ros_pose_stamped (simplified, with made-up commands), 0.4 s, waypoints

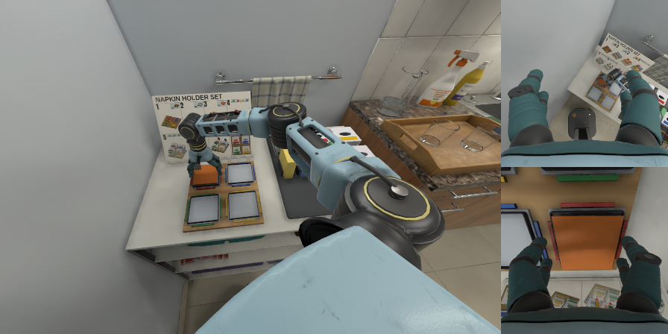R 577 -211 59, 1 0 -100, 57 82 0, 104, tips 19 -61 132, 19 60 132, -19 60 132, -19 -61 132. L 446 30 709, 64 -7 -77, -4 -100 6, 112, tips 19 66 131, 19 -66 131, -19 -66 131, -19 66 131. Base. Head -41 49. Camera 113 -52 600, 49 -44 -75, -66 -75 0
right_pose: {position: {x: 0.5772, y: -0.2108, z: 0.0590}, orientation: {x: 0.301, y: 0.954, z: 0.001, w: 0.003}}
right_gripper: {position: 0.1041}
right_thumb: {thumb_x: 0.0186, thumb_y: -0.0605, thumb_z: 0.1318}
right_index: {index_x: 0.0186, index_y: 0.0597, index_z: 0.1321}
right_middle: {middle_x: -0.0186, middle_y: 0.0598, middle_z: 0.1319}
right_ring: {ring_x: -0.0186, ring_y: -0.0605, ring_z: 0.1324}
left_pose: {position: {x: 0.4461, y: 0.0305, z: 0.7086}, orientation: {x: 0.941, y: -0.007, z: 0.338, w: 0.033}}
left_gripper: {position: 0.1117}
left_thumb: {thumb_x: 0.0186, thumb_y: 0.0661, thumb_z: 0.1310}
left_index: {index_x: 0.0186, index_y: -0.0661, index_z: 0.1310}
left_middle: {middle_x: -0.0186, middle_y: -0.0661, middle_z: 0.1310}
left_ring: {ring_x: -0.0186, ring_y: 0.0661, ring_z: 0.1310}
base: {forward: 0.0000, left: 0.0000, turn_left: 0.000}
head: {pan: -0.721, tilt: 0.850}

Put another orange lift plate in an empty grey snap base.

right_pose: {position: {x: 0.4603, y: -0.2920, z: 0.1135}, orientation: {x: 0.317, y: 0.948, z: 0.001, w: -0.001}}
right_gripper: {position: 0.1117}
right_thumb: {thumb_x: 0.0186, thumb_y: -0.0654, thumb_z: 0.1307}
right_index: {index_x: 0.0186, index_y: 0.0652, index_z: 0.1312}
right_middle: {middle_x: -0.0186, middle_y: 0.0652, middle_z: 0.1314}
right_ring: {ring_x: -0.0186, ring_y: -0.0650, ring_z: 0.1311}
left_pose: {position: {x: 0.4450, y: 0.0296, z: 0.7090}, orientation: {x: 0.940, y: -0.007, z: 0.338, w: 0.033}}
base: {forward: 0.0002, left: 0.0001, turn_left: 0.001}
